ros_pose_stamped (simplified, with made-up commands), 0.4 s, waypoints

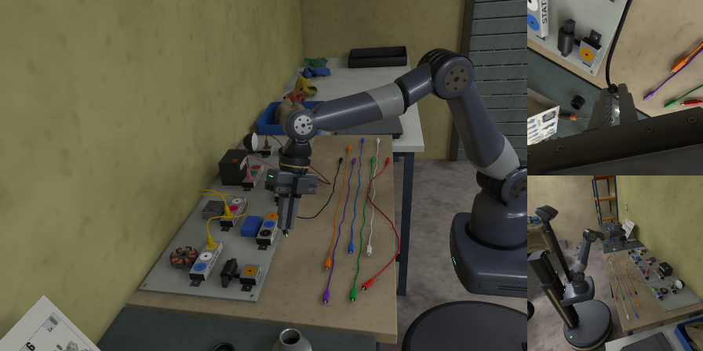R 578 309 134, 14 39 -91, -68 -63 -37, 12. Base. Camera 372 1089 684, 26 -85 -46, -96 -24 -11
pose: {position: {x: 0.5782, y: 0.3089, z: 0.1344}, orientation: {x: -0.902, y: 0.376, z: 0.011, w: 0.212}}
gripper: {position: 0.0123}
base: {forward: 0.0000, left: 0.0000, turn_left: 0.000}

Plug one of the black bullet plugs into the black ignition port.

pose: {position: {x: 0.6029, y: 0.2619, z: 0.1417}, orientation: {x: -0.956, y: 0.222, z: -0.122, w: 0.150}}
gripper: {position: 0.0003}
base: {forward: -0.0001, left: 0.0002, turn_left: 0.000}
